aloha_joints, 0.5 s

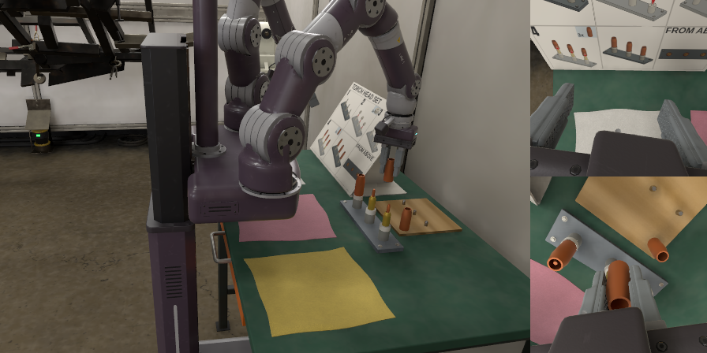R joints -27 27 12 101 0 40 -22, 416 -6 976, 0 0 -100, 76 -65 0, 25. L joints 53 -19 26 129 43 32 -96, 295 367 1076, 47 3 -88, -12 -99 -9, 94. Torso joints 719. Base. Camera -97 -981 1414, 17 90 -41, 99 -16 4
[0.923, -0.329, 0.451, 2.257, 0.746, 0.556, -1.667, 1.00, -0.475, 0.469, 0.216, 1.760, -0.006, 0.697, -0.385, 0.26, 0.719, 0.000, 0.000, 0.000]

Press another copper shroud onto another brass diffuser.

[0.924, -0.330, 0.452, 2.258, 0.748, 0.556, -1.669, 1.00, -0.481, 0.343, 0.284, 1.941, -0.007, 0.582, -0.378, 0.00, 0.719, 0.000, 0.000, 0.000]
